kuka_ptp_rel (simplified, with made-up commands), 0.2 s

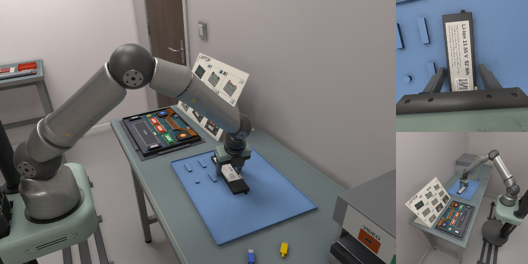R joints 31 45 23 94 5 45 -99, 593 -67 21, 5 34 -94, 99 -14 0, 68. Torso joints 516. Base. Camera 166 -793 648, 35 80 -49, 90 -43 -5

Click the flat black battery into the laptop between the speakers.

PTP_REL {A1 0.02, A2 0.08, A3 0.02, A4 -0.07, A5 0.00, A6 0.04, A7 -0.03}
GRIP(44.8)
